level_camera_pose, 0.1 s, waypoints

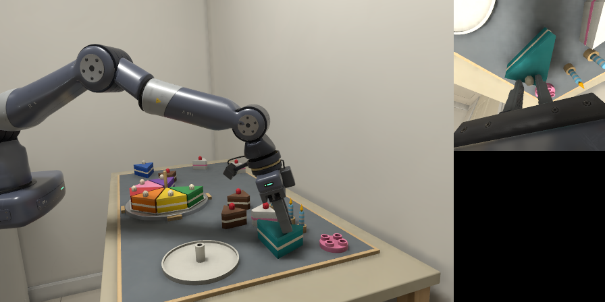R 110 278 621, 29 96 -5, 17 0 99, 25. Base. Camera 348, -1 19 98, 100 5 0
R528569405529596495517500599025 B500500500

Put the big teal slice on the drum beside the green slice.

R528569405529596495517500599015 B501499500
